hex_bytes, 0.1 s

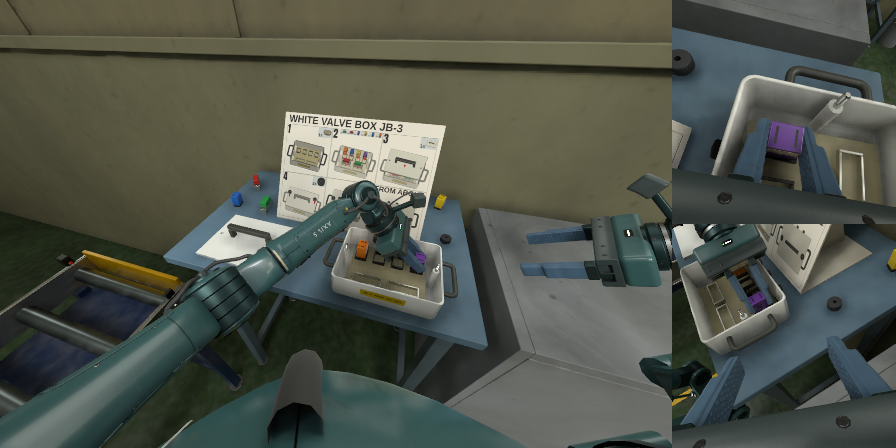R 348 298 263, -60 64 47, 61 -1 79, 79. L 192 403 330, 69 69 -22, -31 0 -95, 27. Base. Head -7 41. Camera 442, 0 66 75, 100 0 0

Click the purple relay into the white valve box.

8008008008008008004718097FF7F7800800800D82800800800800800
